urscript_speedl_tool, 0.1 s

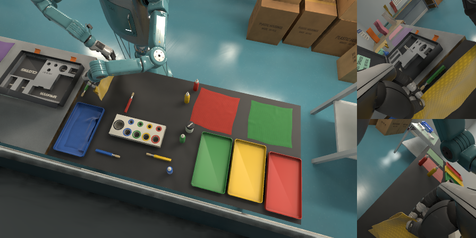R -377 858 719, 0 100 0, 95 0 -32, 0, tips 17 41 122, 21 56 124, 4 52 125. L -431 859 554, 0 100 0, 95 0 -32, 0, tips 17 -48 121, 21 -60 124, 4 -58 123. Base. Camera 1003, 1 92 38, 100 -2 0

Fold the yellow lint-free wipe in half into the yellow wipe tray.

speedl(in_tool([-0.001, -0.001, -0.092, 0.00, 0.00, 0.00]), a=5) # right
rq_move(253) # right
set_thumb([0.000, 0.000, 0.000]) # right
set_index([0.000, 0.000, 0.000]) # right
set_middle([0.000, 0.000, 0.000]) # right
speedl(in_tool([0.001, -0.004, -0.091, 0.00, 0.00, 0.00]), a=5) # left
rq_move(255) # left
set_thumb([-0.003, -0.013, -0.001]) # left
set_index([0.000, 0.000, 0.000]) # left
set_middle([0.000, 0.014, 0.000]) # left
set_base([0.000, 0.000, 0.00])
